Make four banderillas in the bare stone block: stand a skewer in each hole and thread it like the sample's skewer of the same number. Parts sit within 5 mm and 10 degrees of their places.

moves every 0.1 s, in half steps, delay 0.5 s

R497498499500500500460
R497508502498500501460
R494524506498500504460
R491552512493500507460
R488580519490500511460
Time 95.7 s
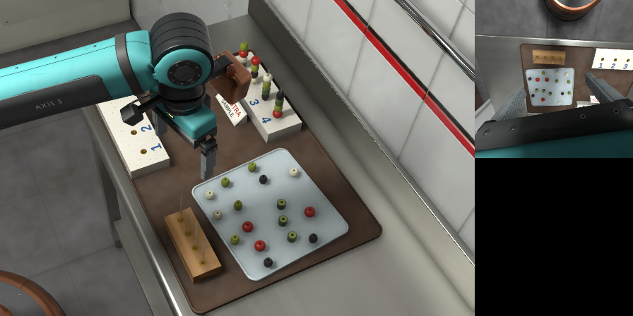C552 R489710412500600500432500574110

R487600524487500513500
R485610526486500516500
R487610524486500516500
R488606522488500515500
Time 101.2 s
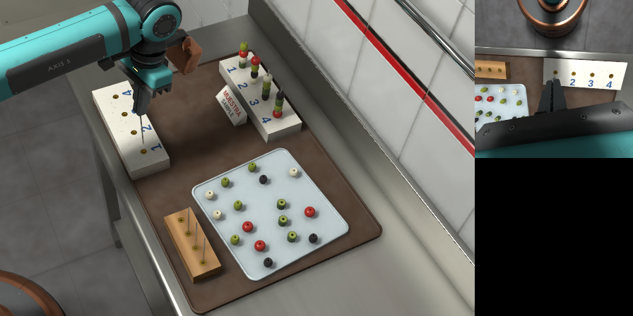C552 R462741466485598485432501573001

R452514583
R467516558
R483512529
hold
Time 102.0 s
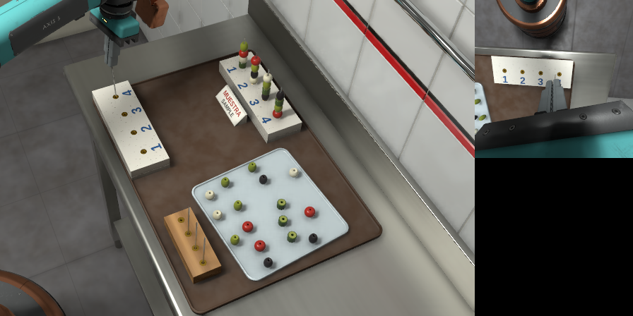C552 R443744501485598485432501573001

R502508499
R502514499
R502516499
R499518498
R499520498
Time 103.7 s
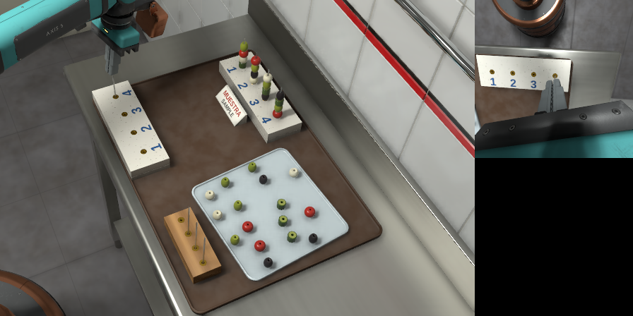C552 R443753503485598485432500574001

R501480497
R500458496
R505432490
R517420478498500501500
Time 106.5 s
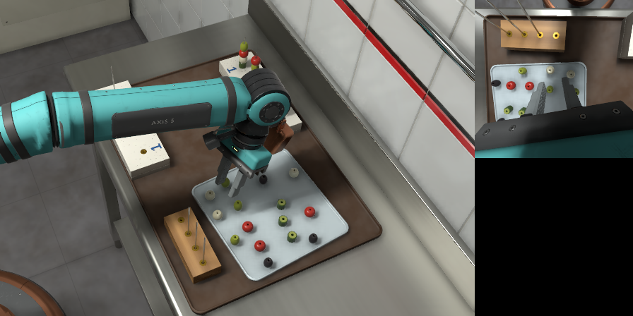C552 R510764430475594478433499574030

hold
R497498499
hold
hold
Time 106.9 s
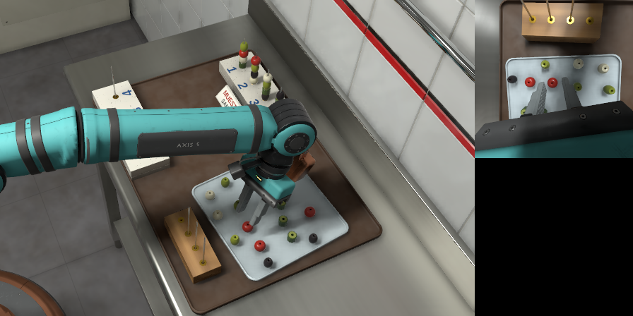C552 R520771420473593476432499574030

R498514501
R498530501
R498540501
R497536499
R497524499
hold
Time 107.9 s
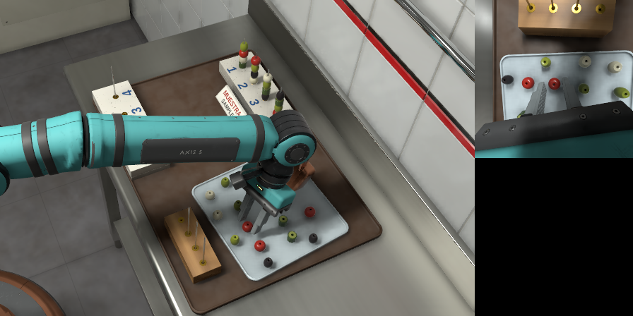C552 R520778419473593476432500573030

R497496499499500498497
hold
R498498501500500500497
hold
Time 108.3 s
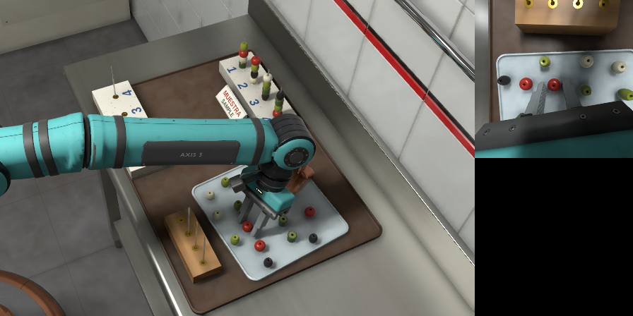C552 R520780419473593476432500573027

hold
hold
hold
R497478499
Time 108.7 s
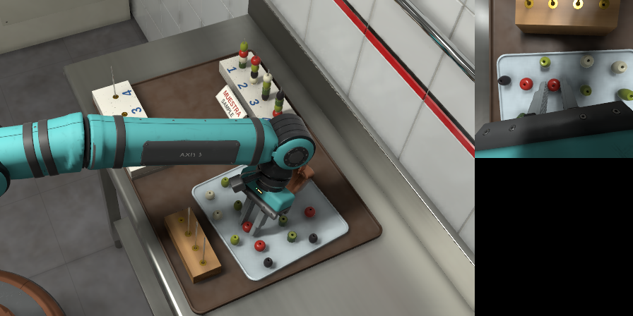C552 R520780419474593476432500573023

R493458504
R477438524
R455432546
R434434573
R419442587
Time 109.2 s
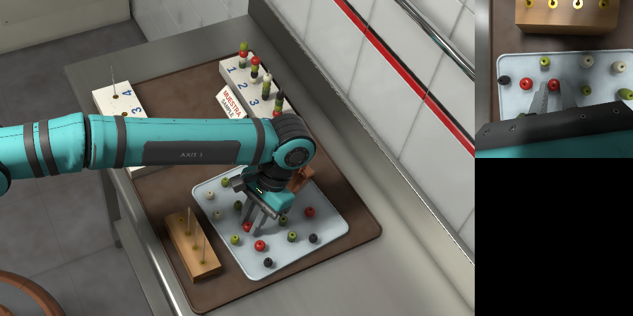C552 R521780419473593476432500573022

R412450598
R409456600
R408460603
R406464602
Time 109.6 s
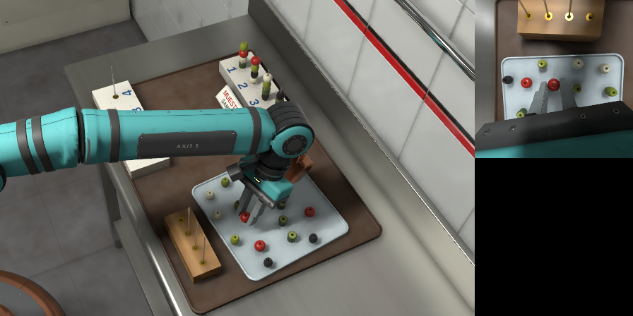C552 R518772422473593476432500573022

R407466604
R407466604
R407468604
R405470605
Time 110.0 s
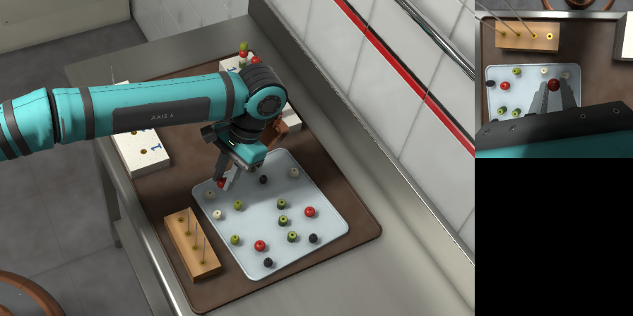C552 R505763438474593476432500573022

R405470605
R405470605
R405470605
R407470604
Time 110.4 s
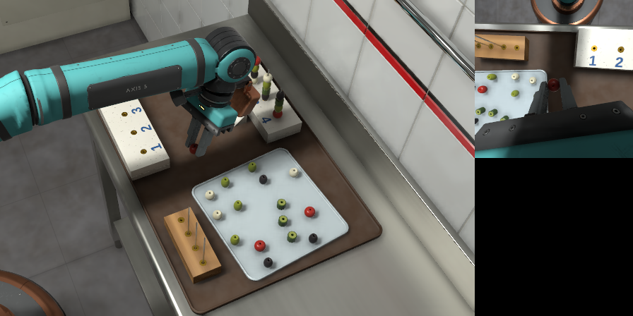C552 R489758455474593475432500573022

R407470604
R407472604
R408474603
R414476597
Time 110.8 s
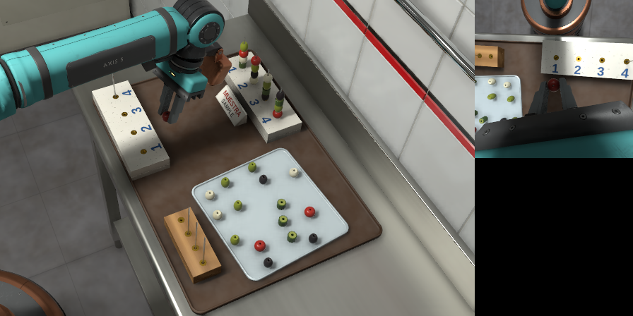C552 R474753473474593475432500573022

R430480578
R450488556
R472492531
hold
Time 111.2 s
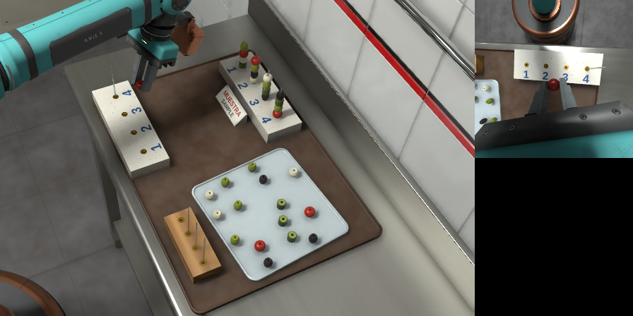C552 R459748490474593475432500573022

hold
hold
hold
hold
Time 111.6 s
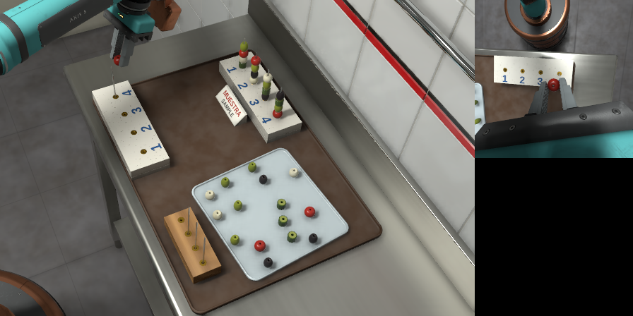C552 R446745504474593475432500573022

hold
R501498497
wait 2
R494500490
R488502484
R483504480
R485504483
R491510489
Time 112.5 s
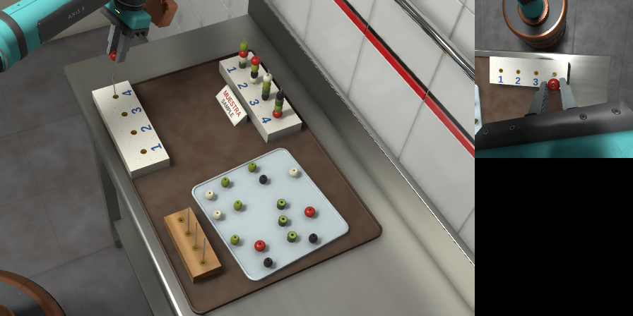C552 R445745506473593476432500573022

R494512494
R498516497
R498520497
R498530497
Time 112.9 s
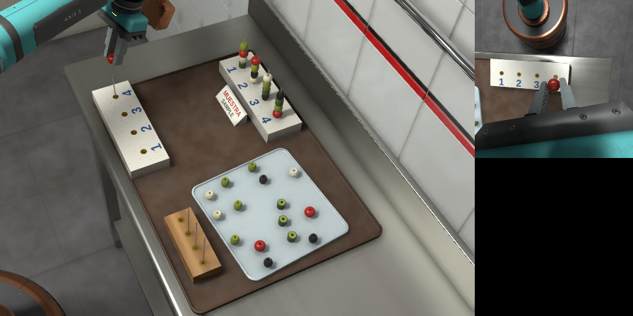C552 R443745504473593476432500573022

R500540496
R500554496
R501564497
R501572497
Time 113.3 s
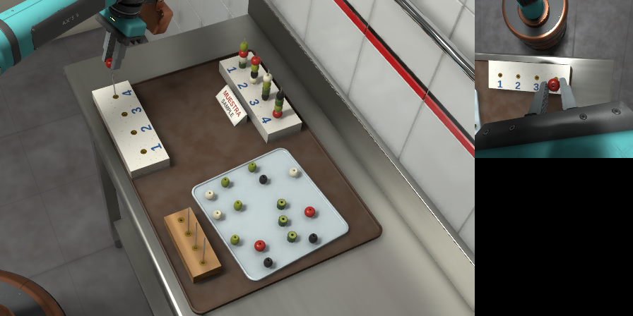C552 R443748503473593476432500573022

R500572496
R500564496
R500552496
R501536497
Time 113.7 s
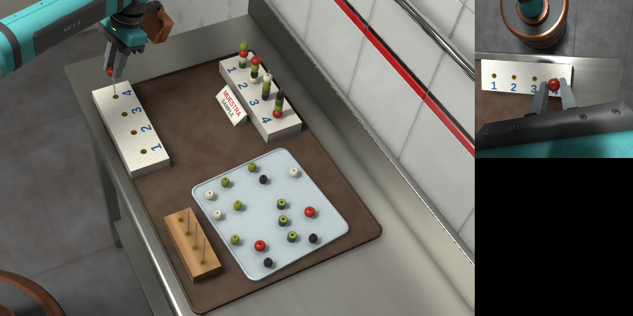C552 R443756503473593476432500573022

R499522498
R499512498
hold
hold
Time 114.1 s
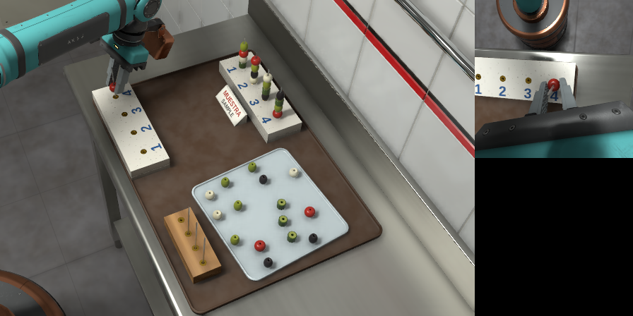C552 R443767502473593476432500573022

hold
R499498498500500500510
hold
hold
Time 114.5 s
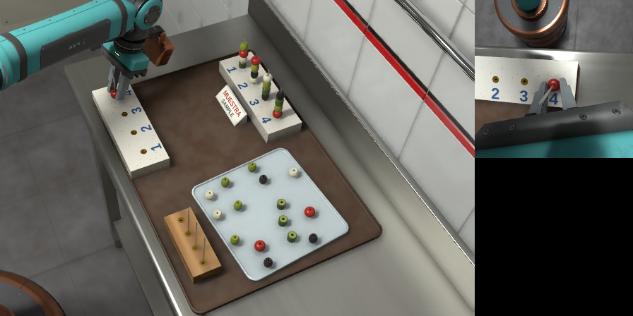C552 R443772502473593476432500573022

hold
R502494499
R510484508
R521472515
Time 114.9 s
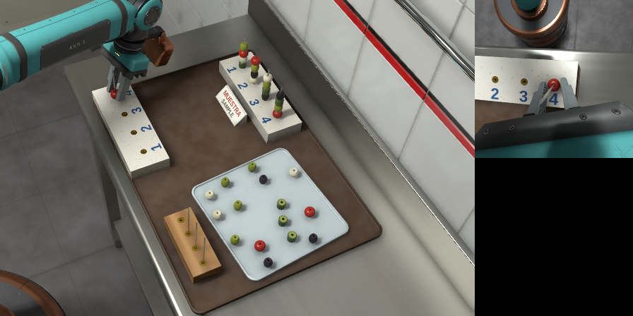C552 R443772502473593476432500573032

R539460518500502500500
R557454512501506497500
R577460484502514496500
R593470453504520495500
R601484424504526495500
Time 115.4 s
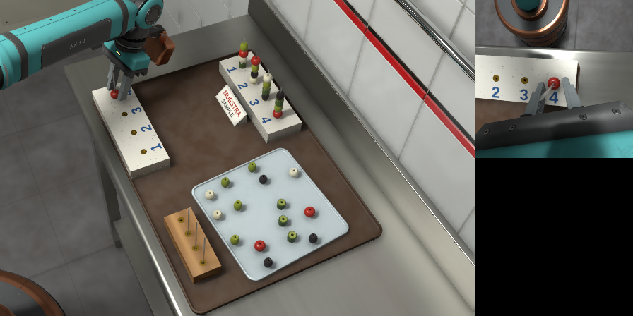C552 R444770503473593476432500573032

R602494410504528495500
R598500403503528493500
R594504398503528493497
R592508397502528492496
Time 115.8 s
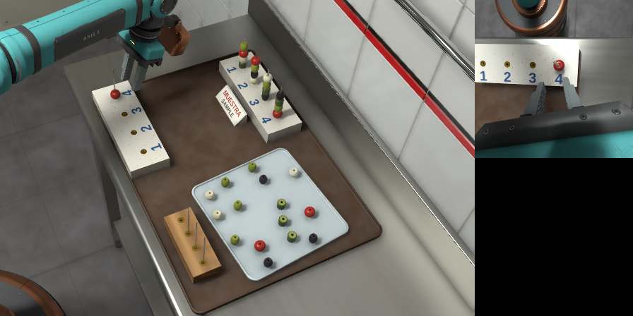C552 R454764504473594478436500577032

R591510395502528492500
R589512396502528492497
R588512395502528492500
R589514396502528492500
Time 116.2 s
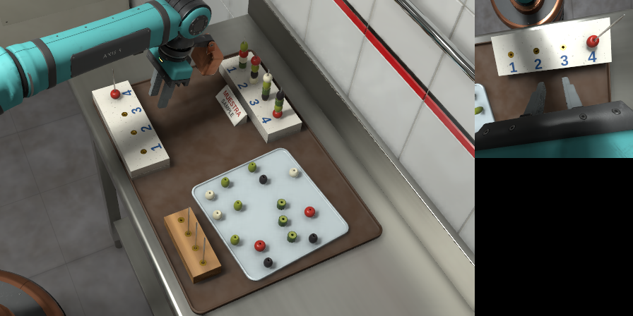C552 R471763489473595484449499586032

R589516396502528492500
R587520400502526492500
R581522406500524493500
R562522425499520494500
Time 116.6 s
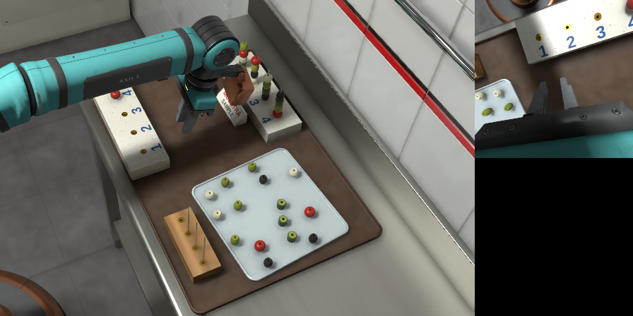C552 R486765472474596490464500593025

R541520449499514494500
R521514473
hold
hold
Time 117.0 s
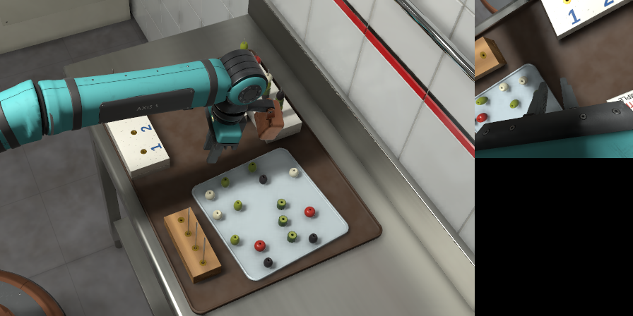C552 R501768455477597496479499598025

R497498499500500500500
hold
hold
R498514501
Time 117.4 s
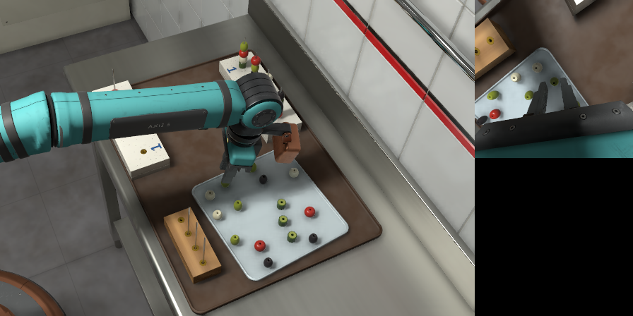C552 R508772447479598497487500599025

R498530501
R498540501
R497538499
R496524500
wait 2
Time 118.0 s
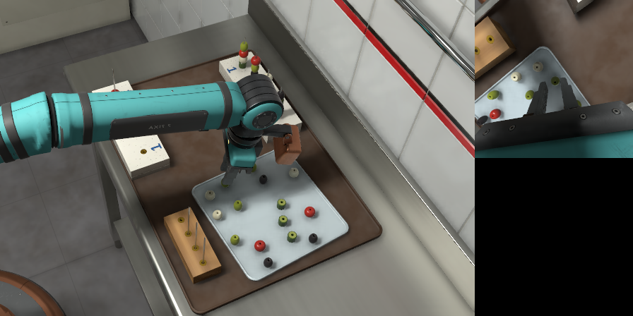C552 R508772447479598497487500599025

R497498499500500500497
R497498499500500500496
hold
R498498501500500500497
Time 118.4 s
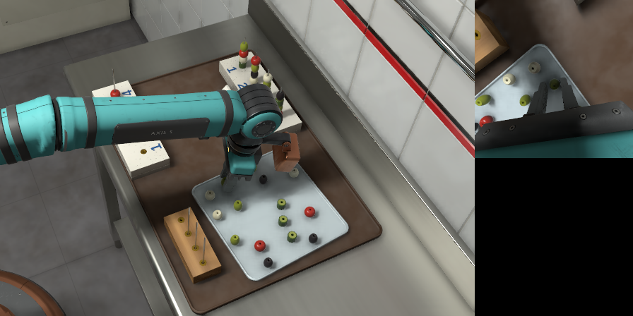C552 R509779447479598497487500599025

hold
R498498501500500500497
hold
hold
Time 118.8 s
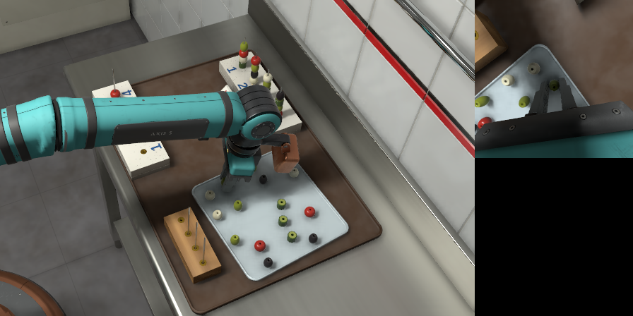C552 R508779447479598497487500599021

hold
hold
hold
hold
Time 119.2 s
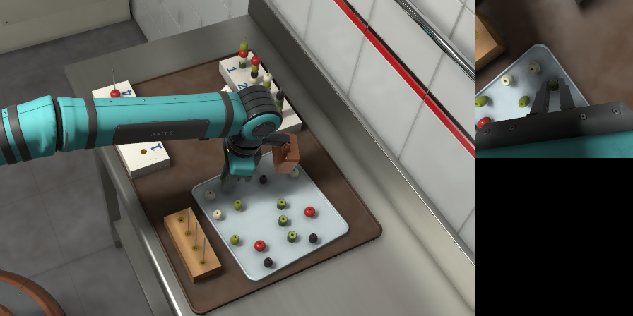C552 R508779447479598497487500599017

R496498500
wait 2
R490474506499498498500
R480452517499496498500
R456428536500488500500
R434418557500482500500
R416422573500478500500
R406430584502474499500
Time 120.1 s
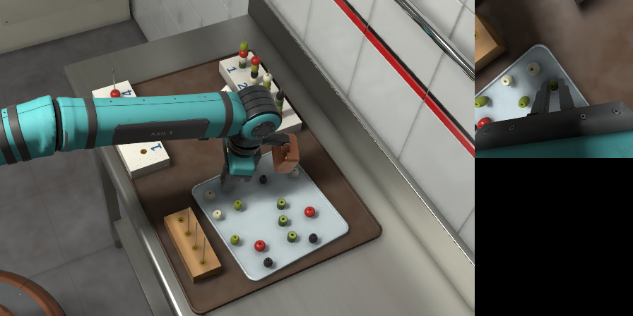C552 R508779447479598497487500599017

R399440588500474500500
R397446589501472502500
R394452591501472502500
R395456593501472502500
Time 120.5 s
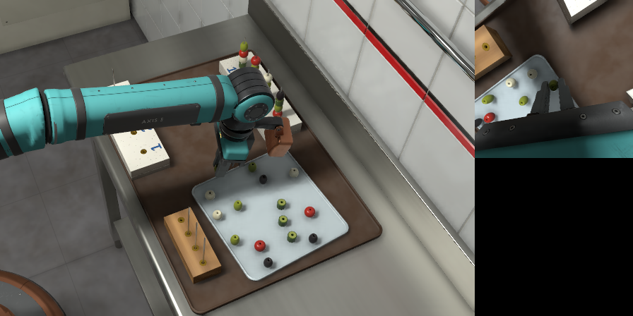C552 R503770452479598496481500598017

R393458594500472500500
R393460594500472500500
R393460594503470501500
R394460591503470501500
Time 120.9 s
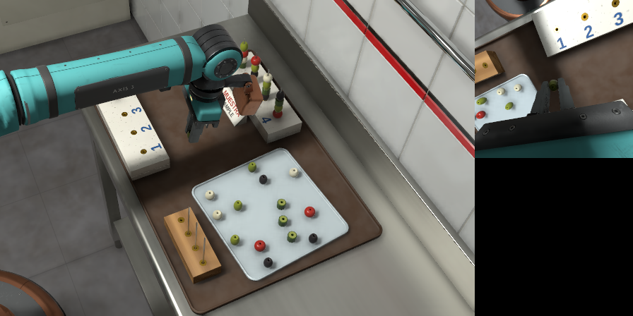C552 R487760466481598492467501594017

R395462590501472502500
R402466586501474502500
R419474571501480502500
R441482550501484502500
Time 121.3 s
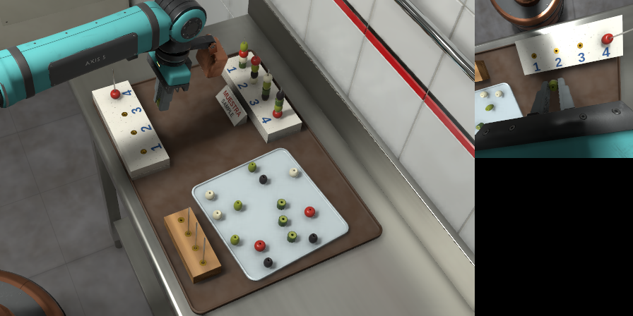C552 R470753481482598489452501588017

R466488528
R484494512
hold
hold
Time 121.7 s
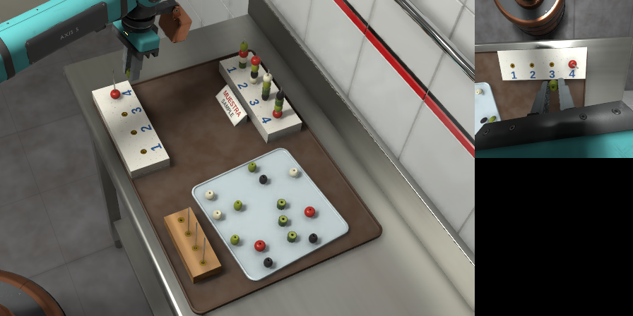C552 R453747497484598487438501578017

hold
hold
hold
R501498497
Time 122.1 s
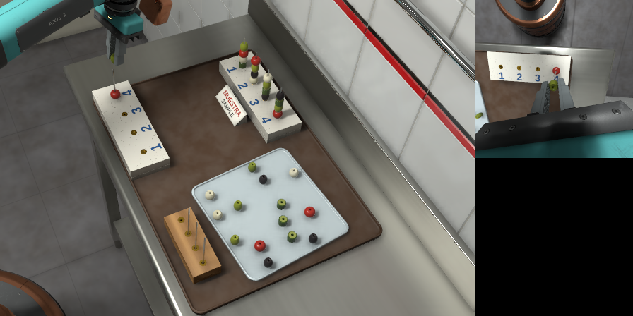C552 R445744503485598486432500573017

R502498496
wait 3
R494500494
R489502490
R487504489
R489506490
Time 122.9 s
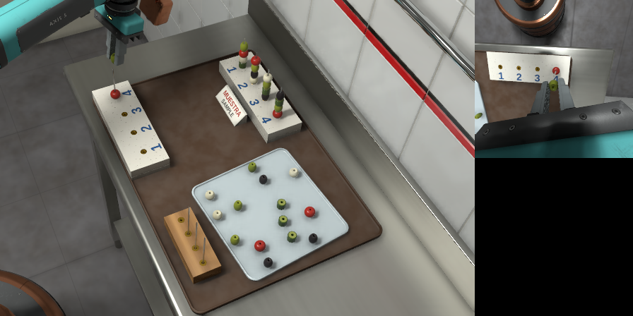C552 R445745503484598486432500574017

R493510493
R495512496
R498516497
R497520499
R499526498
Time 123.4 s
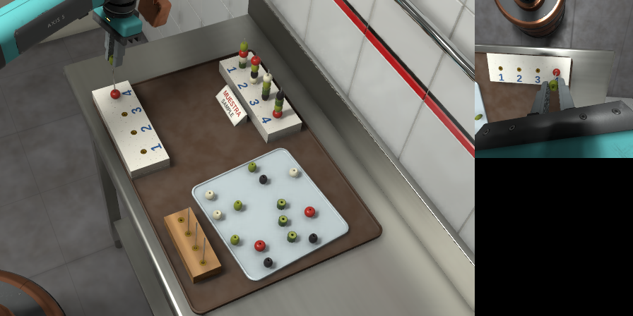C552 R444745502484598486432500574017

R497532499
R497542499
R496550500
R496556500
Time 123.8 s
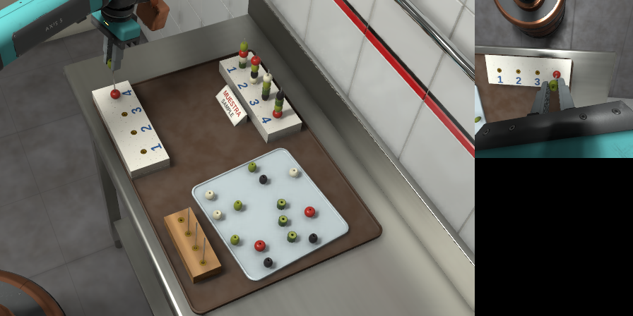C552 R443747502484598486432500574017

R497556502
R498550501
R497540499
R497528499
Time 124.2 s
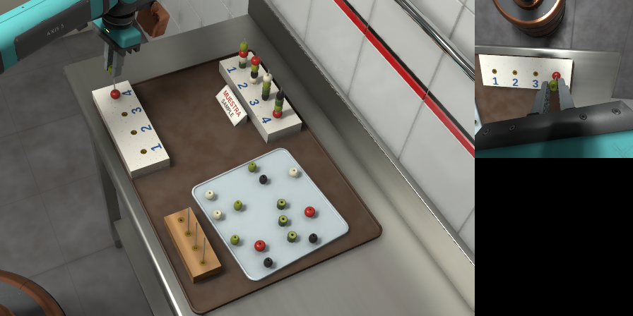C552 R443753502484598486432500574017

R499518498
R499508498
hold
hold
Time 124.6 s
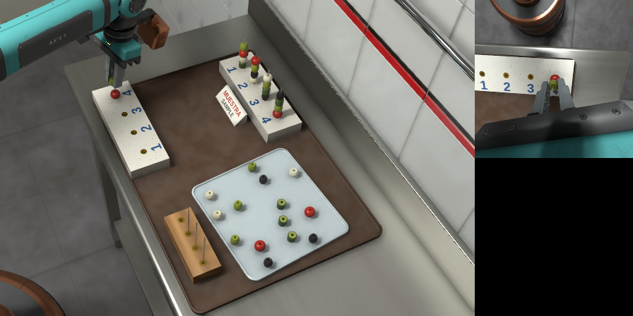C552 R443762502484598486432500574017

hold
R499498498500500500512
hold
hold
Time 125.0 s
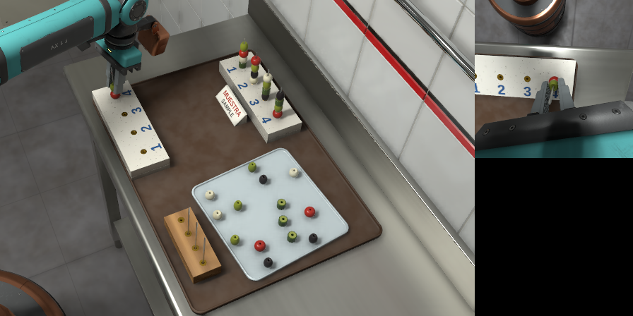C552 R443767502484598486432500574017

hold
R505490504
R516476514
R535462519
